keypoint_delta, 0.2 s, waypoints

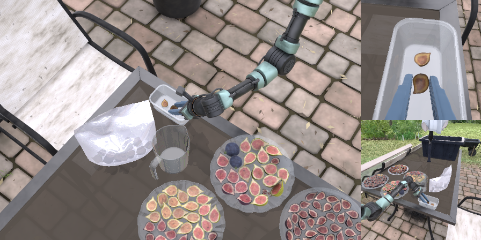R -86 1419 807, -53 75 40, 61 0 80, 25. Camera 1442, -4 88 47, 100 5 0

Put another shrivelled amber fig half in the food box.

R500500500496499494504500505
